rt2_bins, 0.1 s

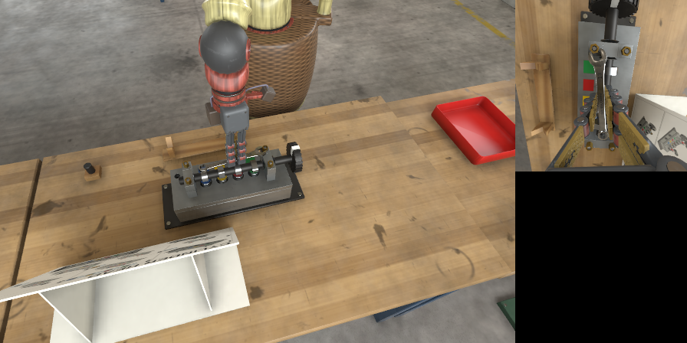R 596 -12 150, 2 -1 -100, 87 48 2, 13. Base. Camera 1026 108 705, -57 -8 -82, -14 99 -1

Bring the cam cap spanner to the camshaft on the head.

0 126 127 128 128 128 121 255 128 128 128
